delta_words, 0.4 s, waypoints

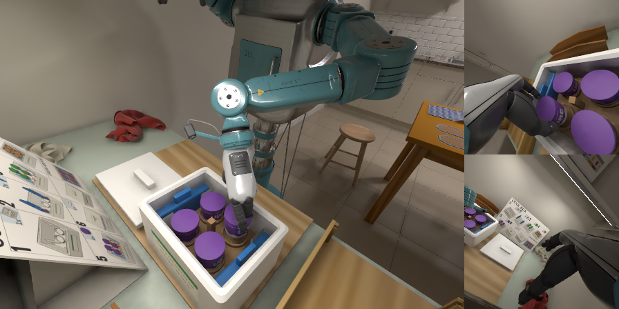R -125 6 682, 0 100 0, -75 0 -66, 96, tips 15 -12 123, 21 106 124, 4 106 125. L 40 345 273, 12 99 2, -21 1 98, 34, tips 15 -12 124, 15 -79 126, 6 -44 63. Camera 501, 4 59 81, 100 -8 0

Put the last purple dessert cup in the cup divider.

R right 0 tipaway 0 L down 25 tipaway 0 close 15t501485498i501514498m500500500
